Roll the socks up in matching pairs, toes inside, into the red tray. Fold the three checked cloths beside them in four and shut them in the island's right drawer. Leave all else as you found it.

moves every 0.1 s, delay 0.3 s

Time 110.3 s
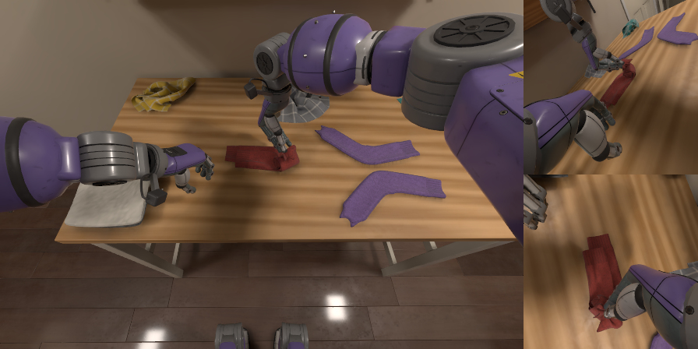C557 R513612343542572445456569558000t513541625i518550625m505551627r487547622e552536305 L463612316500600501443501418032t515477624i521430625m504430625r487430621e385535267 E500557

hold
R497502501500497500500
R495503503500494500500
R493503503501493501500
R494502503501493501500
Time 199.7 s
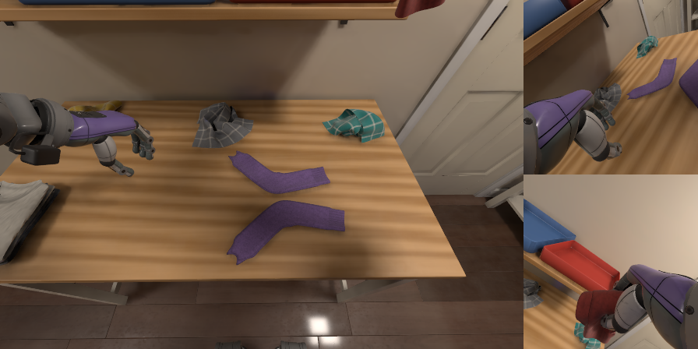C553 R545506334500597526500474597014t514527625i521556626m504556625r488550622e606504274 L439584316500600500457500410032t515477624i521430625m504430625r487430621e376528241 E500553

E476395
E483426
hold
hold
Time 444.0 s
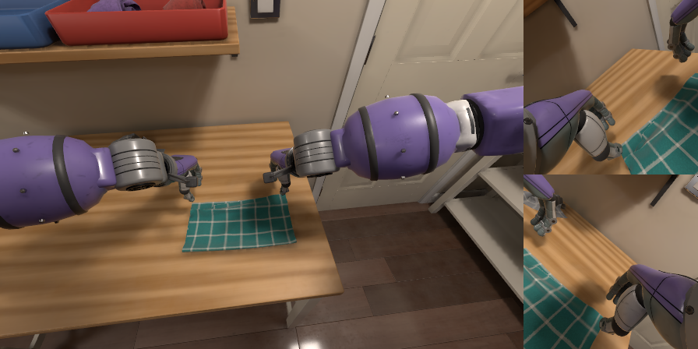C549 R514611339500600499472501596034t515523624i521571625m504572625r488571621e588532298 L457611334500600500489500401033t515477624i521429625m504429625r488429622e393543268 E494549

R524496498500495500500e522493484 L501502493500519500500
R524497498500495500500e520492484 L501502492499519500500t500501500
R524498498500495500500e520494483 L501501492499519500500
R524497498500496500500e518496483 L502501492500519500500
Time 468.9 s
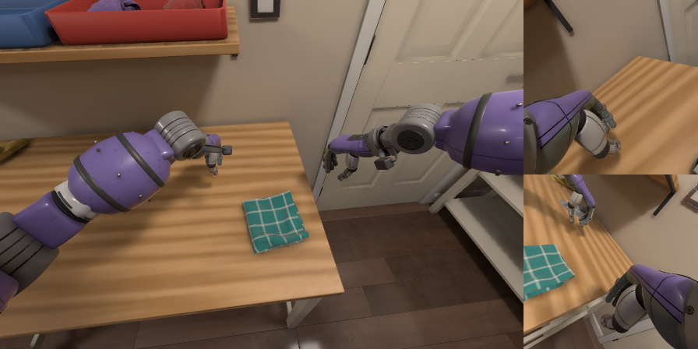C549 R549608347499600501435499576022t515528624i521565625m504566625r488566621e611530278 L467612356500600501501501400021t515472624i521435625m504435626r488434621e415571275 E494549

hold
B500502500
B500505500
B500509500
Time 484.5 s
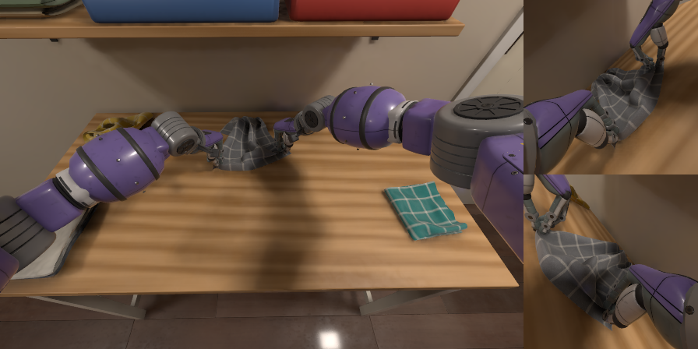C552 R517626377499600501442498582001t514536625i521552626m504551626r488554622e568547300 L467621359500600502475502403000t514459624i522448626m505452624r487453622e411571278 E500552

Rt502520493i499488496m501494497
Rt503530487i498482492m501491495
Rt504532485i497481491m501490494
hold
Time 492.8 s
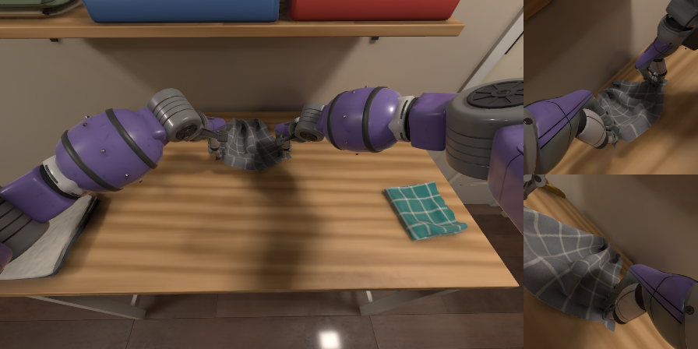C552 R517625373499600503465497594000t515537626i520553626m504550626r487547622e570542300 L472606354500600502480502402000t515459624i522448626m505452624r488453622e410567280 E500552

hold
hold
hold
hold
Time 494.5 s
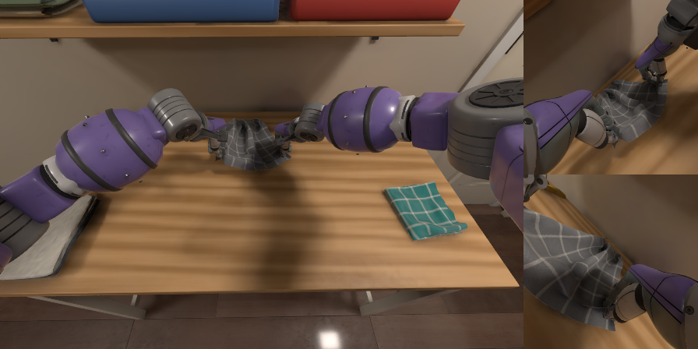C552 R517624372499600502465497594000t515539625i521553626m504551627r487547622e572541300 L472606354500600502480502402000t515459624i522448626m505452624r487453622e410567280 E500552

R500494499
hold
hold
hold
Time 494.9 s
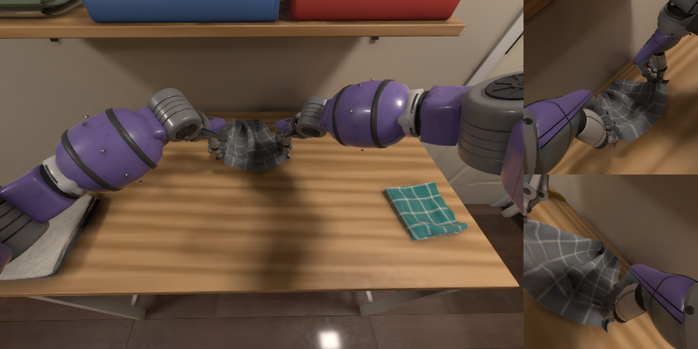C552 R517620372499600503465497594000t515539625i521553626m504551627r487547622e573539300 L472606354500600502480502402000t515459624i522448626m505452624r488453622e410567280 E500552

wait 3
R504493494500501500500 L500498499
R508486489500502500500 L500497499
R510481487500503500500 L500495498
R509482487499503500500e516485494 L500495498
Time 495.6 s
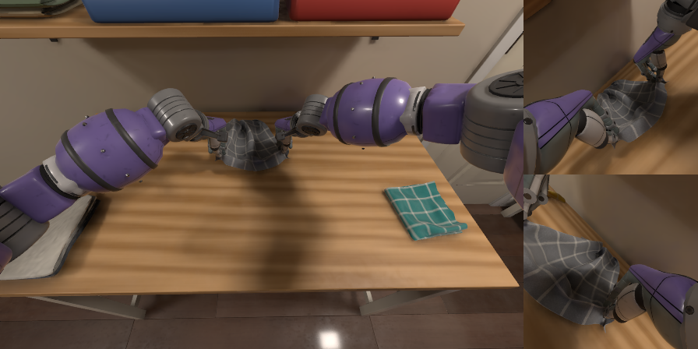C552 R517620371499600502465498594000t515539625i521553626m504551627r487547622e574538299 L472606354500600502480502402000t515459624i522448626m505452624r487453622e410567280 E500552

R508483487499502500500e515485494 L500495499
R509482487499502500500e516486493 L500496499
R509483486499502500500e517488492 L500496498
R509482486500502500500e515487492 L500494498
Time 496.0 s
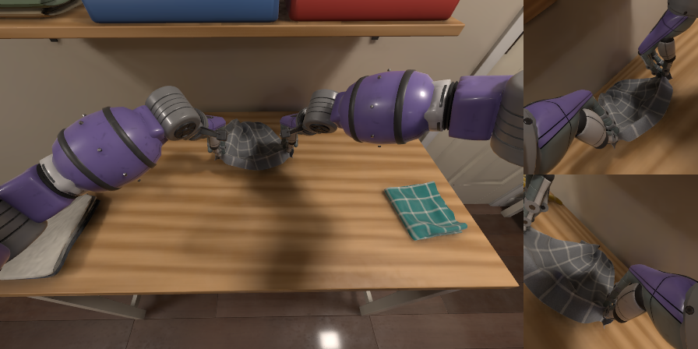C552 R521613366499600502469498595000t515539625i521553626m504551627r487547622e582533297 L472605353500600502480502402000t515459624i522448626m505452624r488453622e409566280 E500552

R506479487500502500500 L500488497
R504476488499502500500 L500481496
R502476488499502500500 L500479494
R502475488499502500500 L500478493
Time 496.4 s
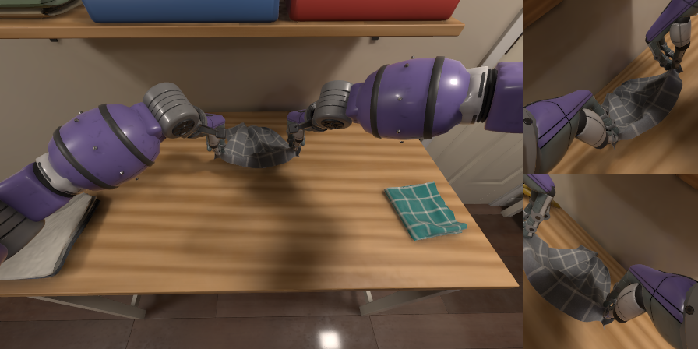C552 R524605360499600502472498596000t515539625i521553626m504551627r487547622e588528294 L472603352500600502480502402000t515459624i522448626m505452624r488453622e409565280 E500552

R502474488500502500500 L500477494
R502475488500502500500 L500477494
R503475488500502500500e507484493 L500477494
R502475488499502499500 L500477494
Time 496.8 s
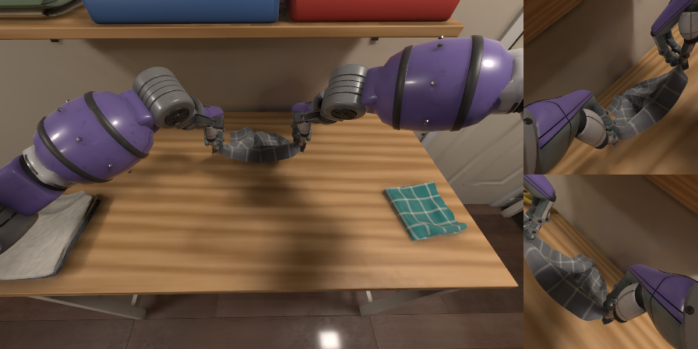C552 R525595356499600502475498597000t515539625i521553626m504551627r487547622e593523291 L472594350500600502480502402000t515459624i522448626m505452624r487453622e408562281 E500552

R503475488499502499500 L500477494
R503476489 L500477495e498487505
R501476492500501500500 L501477496
R501475495 L500475497
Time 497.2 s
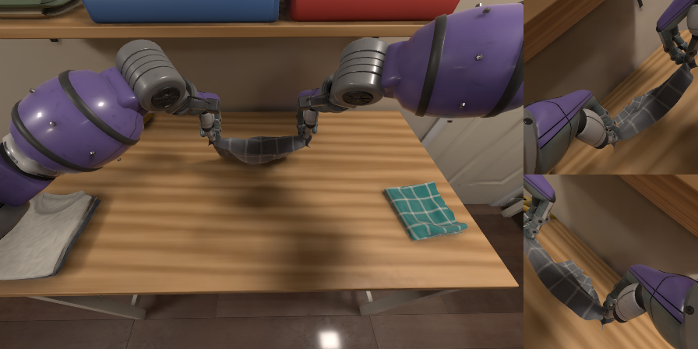C552 R526584350500600502478498597000t515539625i521553626m504551627r487547622e596516287 L472584347500600502480502402000t514459624i522448626m505452624r488453622e407559282 E500552

R500475496 L500475498
R500475496 L500475498
R501476496e502486494 L500475497
R501474497 L500475497
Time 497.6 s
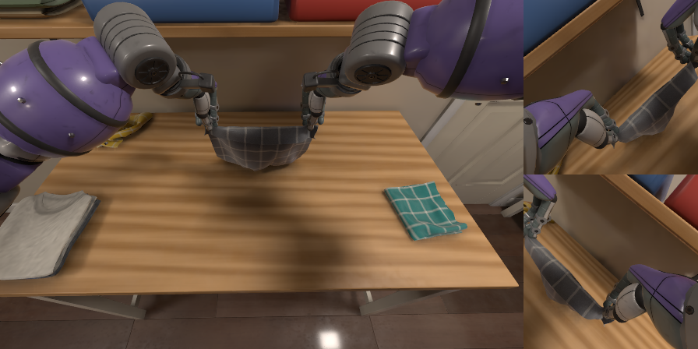C552 R527574347500600502479498598000t515539625i521553626m504551627r487547622e598512285 L472574346500600502480502402000t514459624i522448626m505452624r488453622e407554285 E500552

R501474497 L501475498
R501476497 L500477498
R501475497 L500475498
R500477497 L500476498
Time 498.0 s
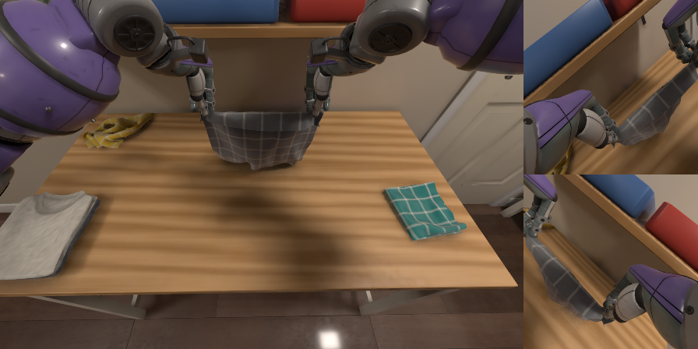C552 R527564346500600502479498598000t515539625i521553626m504551627r487547622e598507283 L472564345500600502480502402000t514458624i522448626m505452624r488453622e408549287 E500552

R500485498 L500485498
R500495499
hold
hold
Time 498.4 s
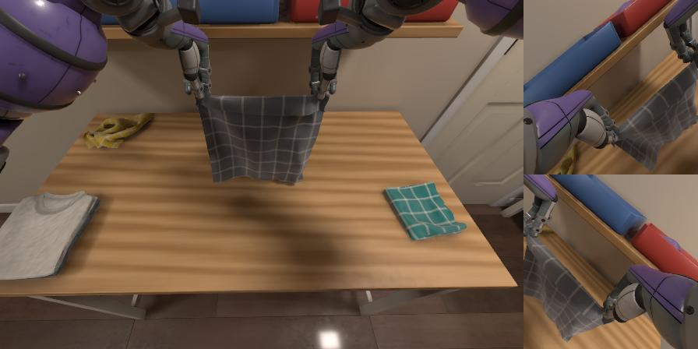C552 R528554345500600502479498598000t515539625i521553626m504551627r487547622e599504281 L472554344500600502480502402000t514458624i522448626m505452624r487453622e409545290 E500552

hold
hold
hold
hold
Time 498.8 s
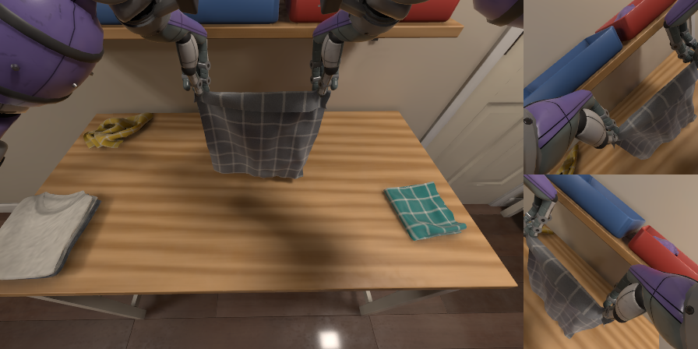C552 R528553344500600502479498598000t515539625i521553626m504551627r487547622e599504281 L472553344500600502480502402000t514458624i522448626m505452624r487453622e409544290 E500552

hold
hold
hold
hold
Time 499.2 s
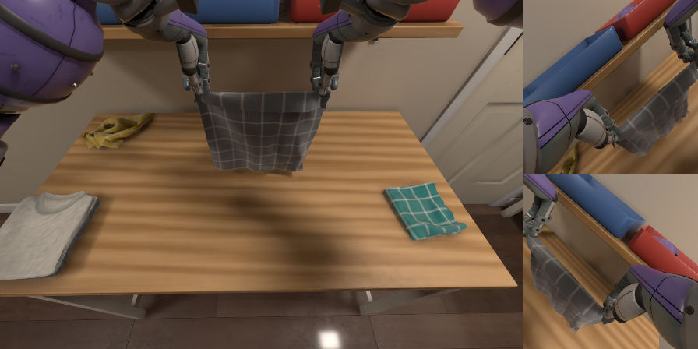C552 R528553344500600502479498598000t515539625i521553626m504551627r487547622e599504281 L472553344500600502480502402000t514458624i522448626m505452624r487453622e409545290 E500552

hold
hold
hold
hold
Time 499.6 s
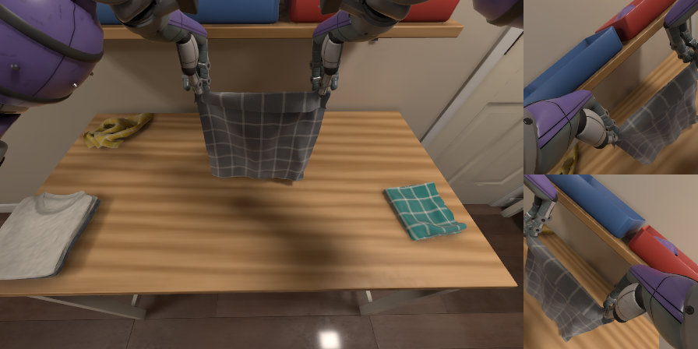C552 R528554344500600502479498598000t515539625i521553626m504551627r487547622e599504281 L472553344500600502480502402000t514458624i522448626m505452624r488453622e409545290 E500552

hold
hold
hold
hold
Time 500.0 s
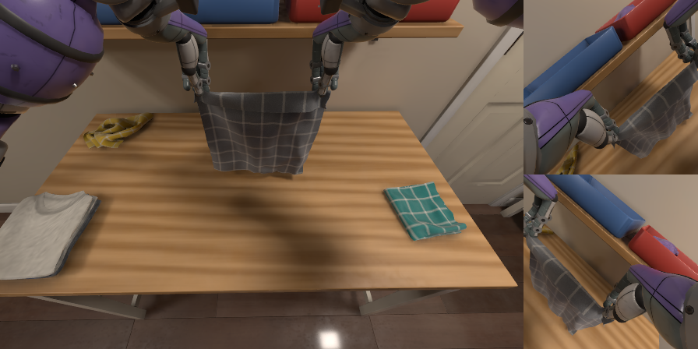C552 R528553344500600502479498598000t515539625i521553626m504551627r487547622e599504281 L472554344500600502480502402000t514458624i522448626m505452624r487453622e409545290 E500552

hold
hold
hold
hold
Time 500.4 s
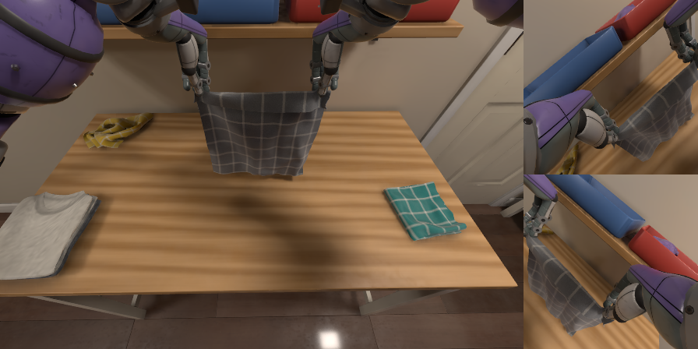C552 R528553344500600502479498598000t515539625i521553626m504551627r487547622e599504281 L472554344500600502480502402000t514458624i522448626m505452624r488453622e409545290 E500552

hold
hold
hold
hold
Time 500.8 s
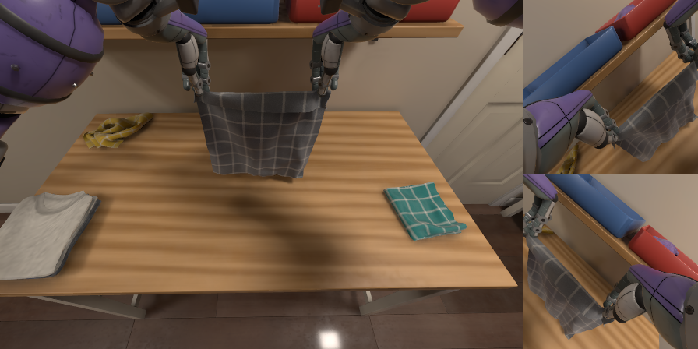C552 R528553344500600502479498598000t515539625i521553626m504551627r487547622e599504281 L472554344500600502480502402000t514458624i522448626m505452624r487453622e409545290 E500552

hold
hold
hold
hold
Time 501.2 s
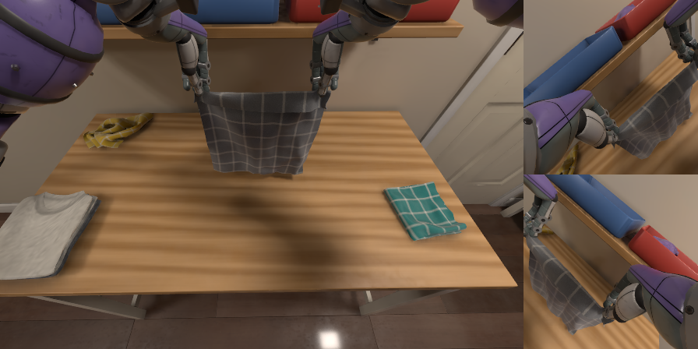C552 R528553344500600502479498598000t515539625i521553626m504551627r487547622e599504281 L472554344500600502480502402000t514458624i522448626m505452624r487453622e409545290 E500552

hold
hold
hold
hold
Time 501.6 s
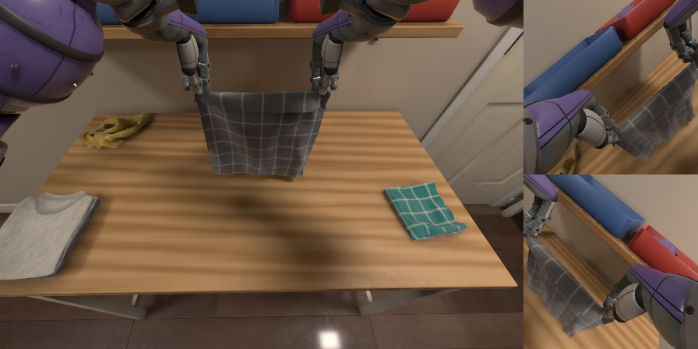C552 R528553344500600502479498598000t515539625i521553626m504551627r487547622e599504281 L472554344500600502480502402000t514458624i522448626m505452624r487453622e409545290 E500552

hold
hold
hold
hold
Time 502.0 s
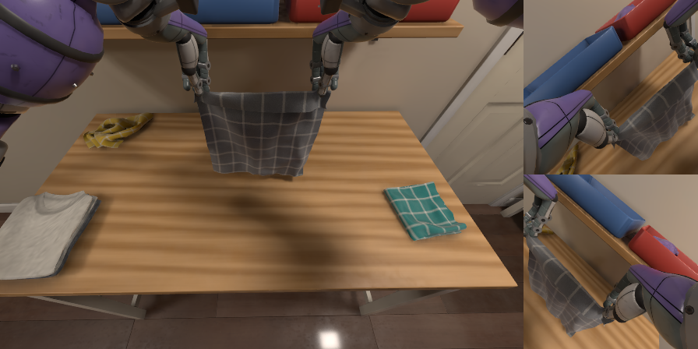C552 R528553344500600502479498598000t515539625i521553626m504551627r487547622e599504281 L472554344500600502480502402000t514458624i522448626m505452624r487453622e409545290 E500552

hold
hold
hold
hold
hold
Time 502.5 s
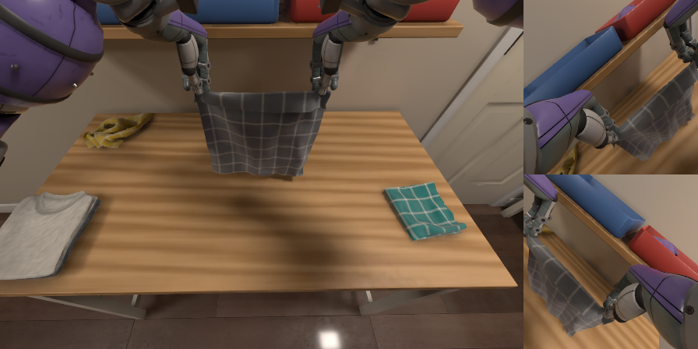C552 R528553344500600502479498598000t515539625i521553626m504551627r487547622e599504281 L472554344500600502480502402000t514458624i522448626m505452624r487453622e409545290 E500552

hold
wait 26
R500504503 L500504503
R500508506 L499508506
R501511507e498501502 L499511508
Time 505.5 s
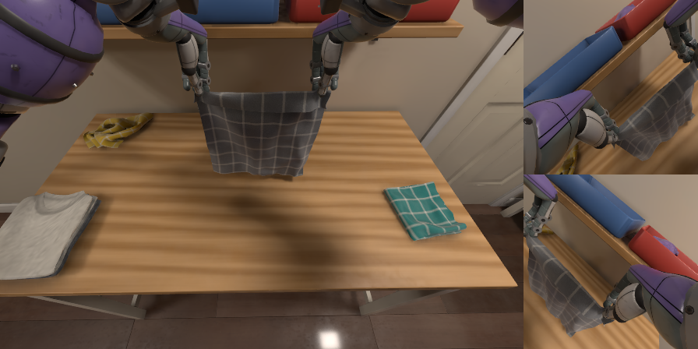C552 R528553344500600502479498598000t515539625i521553626m504551627r487547622e599504281 L472554344500600502480502402000t514458624i522448626m505452624r488453622e409545290 E500552

R501510506 L498510506
R501511498 L499512498
R500513489499500500500 L500513490499500500500
R500515485 L500514485
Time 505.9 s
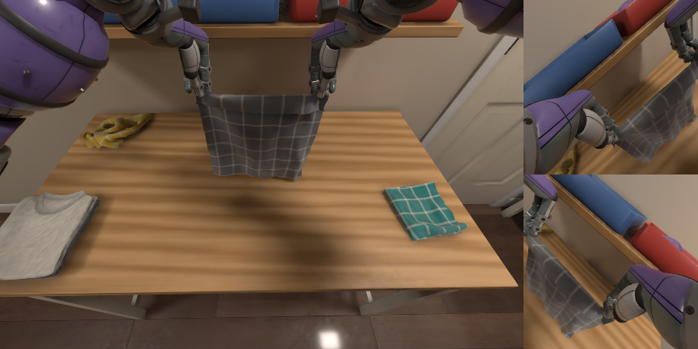C552 R528557347500600502479498598000t515539625i521553626m504551627r487547622e598504282 L472557346500600502480502402000t514458624i522448626m505452624r487453622e409546289 E500552

R500514485498500500500 L500514484499500500500
R500514484498500500500 L500514483498500501500
R500513483497500499500 L500513483496500501500
R500512482496500499500 L500512483496500501500
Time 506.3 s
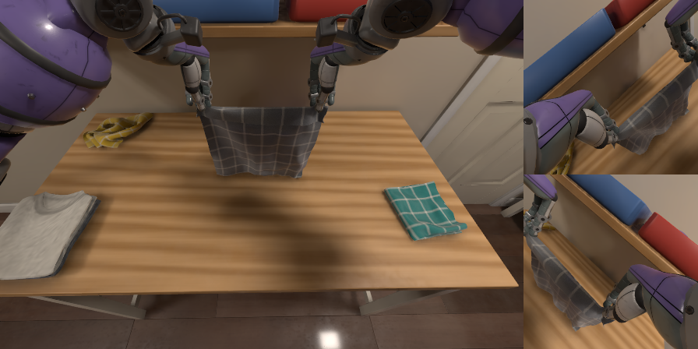C552 R528563342500600500479500598000t515539625i521553626m504551627r487547622e600507281 L471563341500600501480501402000t514458624i522448626m505452624r487453622e407550286 E500552

R500512482496500499500 L500512483496500501500e494502495
R500513482496500499500 L500513482496500501500
R500513482496500499500 L500512482496500501500
R500512483496500500500e502500498 L500513482496500501500
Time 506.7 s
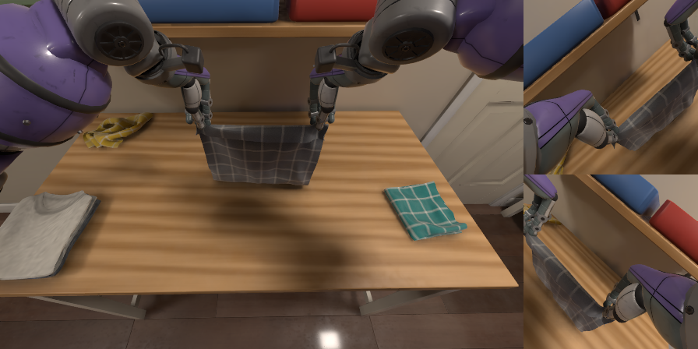C552 R528568334501600496479505598000t515539625i521553626m504551627r487547622e601508280 L471568334499600496480496402000t514458624i522448626m505452624r487453622e405552284 E500552

R500512483496500499500 L500513483496500500500
R500512483496500499500 L501512483496500500500
R500512483495500499500 L501511484495500501500
R500511484495500499500 L500511484495500502500
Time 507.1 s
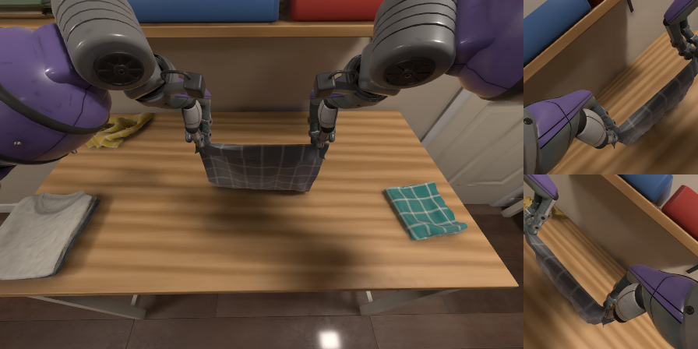C552 R528573326502600490479510597000t515539625i521553626m504551627r487547622e602509280 L471573326498600490480490403000t514458624i522448626m505452624r487453622e403554282 E500552

R500510485495500499500 L500510485495500501500
R500511484495500499500 L500511484495500501500
R500511484495500499500 L500511484495500501500
R500511484495500499500 L501511484495500501500
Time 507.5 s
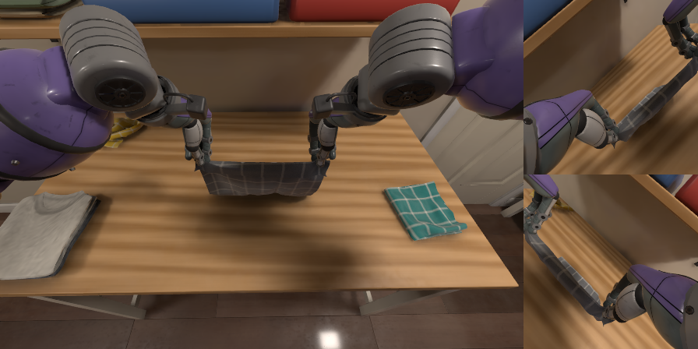C552 R528578319504599484479517596000t515539625i521553626m504551627r487547622e602510280 L472578319497599484480483403000t514458624i522448626m505452624r488453622e402556280 E500552

R500511484495500499500 L501511484495500501500e495498497
R500512484495500499500 L500512484495500501500e493493497
R499512483495500499500 L499511484495500501500e494495497
R499512483495500499500 L500512483495500501500
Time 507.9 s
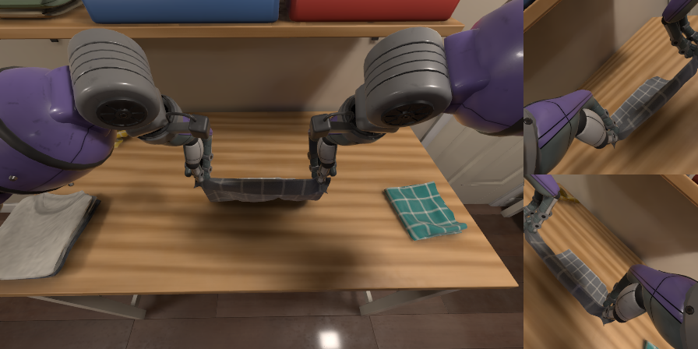C552 R528582312505597477480524595000t515539625i521553626m504551627r487547622e602512280 L472583312495597477481476405000t514458624i522448626m505451624r488453622e402557279 E500552

R500512483495500499500e498501502 L500512483495500501500
R500512482494500499500 L501512482494500501500
R500512482494500499500 L500512482494500501500
R500513482494500498500 L501513482494501501500
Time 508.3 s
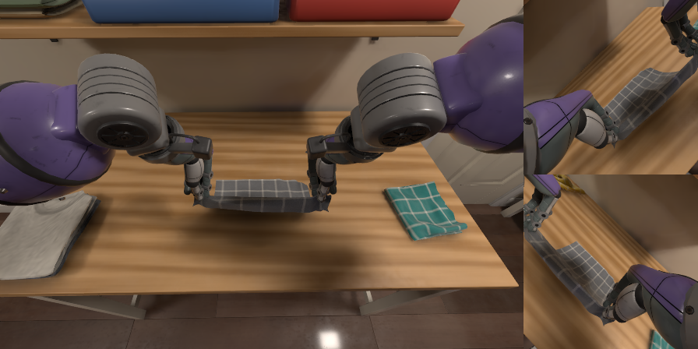C552 R528587305506595470480531593000t515539625i521553626m504551627r487547622e602514281 L472587305494595470481470407000t514458624i522448626m504451624r487453622e400556277 E500552

R500513483495500498500 L500513483494501501500e498501498
R500515484495500499500 L500515484494500501500e497497499
R500517485494500499500 L500516485495499501500e498499498
R500518485494500499500 L500518485494500502500e500505496
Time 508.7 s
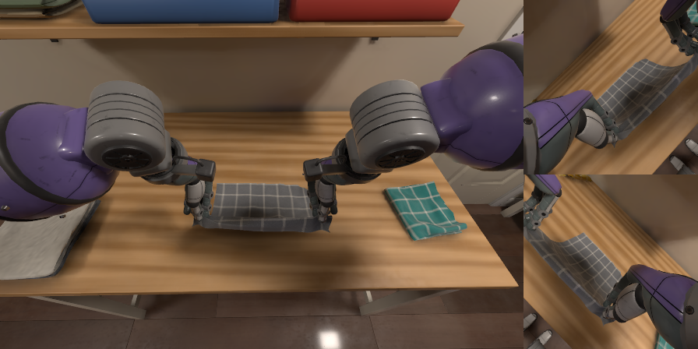C552 R528592297508592463481538590000t515539625i521553626m504551627r487547622e601516283 L472593297492592462481461410000t514458624i522448626m504451624r487453622e400558276 E500552

R500517487494500499500 L500517487494500501500
R500510492 L500511492
R500504496 L500504497499500500500
hold
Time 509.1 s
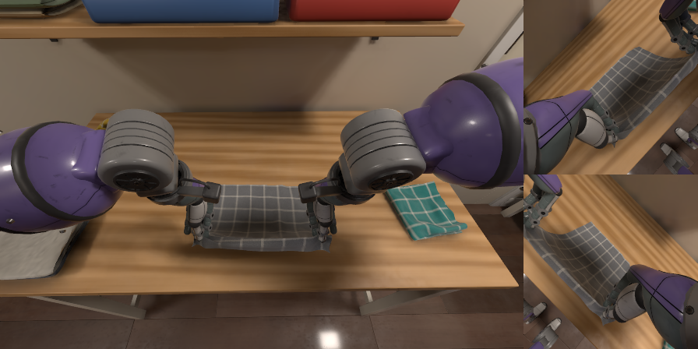C552 R528600291510589455481546587000t515539625i521553626m504551627r487547622e600519285 L472600291491589455482454413000t514458624i522448626m504451624r488453622e399560275 E500552

hold
L500500500
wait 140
R500501496497500499500 L501501496498500501500
R500502492495500499500 L501502492495500501500
R501503490494500499500 L501503490493500501500
